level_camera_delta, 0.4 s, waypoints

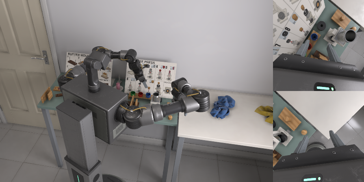R 335 1215 1330, 22 95 22, 71 -1 -71, 72. L 86 1186 1616, 41 91 8, 19 0 -98, 60. Base. Camera 1368, 1 61 79, 100 -1 0

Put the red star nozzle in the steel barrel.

R500500500 L465566539500471502500 B500500500
